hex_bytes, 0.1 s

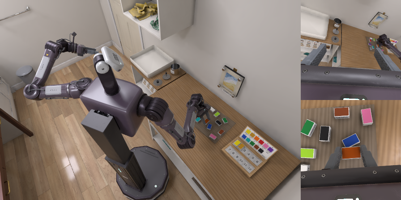R 296 1196 716, 37 84 -40, -74 0 -67, 44. L -463 718 1036, 84 48 24, 44 -36 -82, 110. Base. Camera 1260, -9 78 62, 99 11 0

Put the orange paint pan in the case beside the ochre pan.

9257FD8807ED801822A50800800800800800800000800800800
